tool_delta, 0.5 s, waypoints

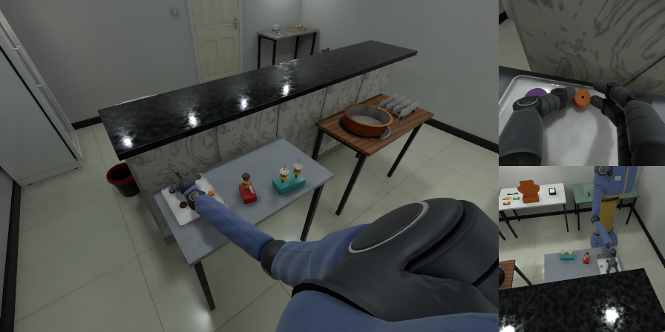R -372 914 880, -35 59 73, 80 -22 56, 27, tips 0 -22 175, 15 29 178, -15 26 178. Base. Head -38 42. Camera 955, 0 67 74, 100 0 0

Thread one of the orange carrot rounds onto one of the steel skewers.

R512573449497502501485t500504499i500500500m500495498 B500500500
